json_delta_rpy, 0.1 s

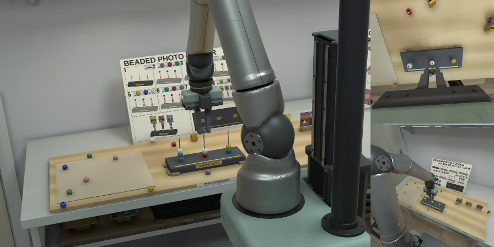R 93 -380 124, 0 0 -100, -100 -4 0, 15. Base. Camera 416 990 682, -18 -92 -36, -97 22 -6

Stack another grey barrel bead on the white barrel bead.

{"arm": {"position": {"x": -0.1, "y": 0.1, "z": -8.3}, "grip": 0.09}}
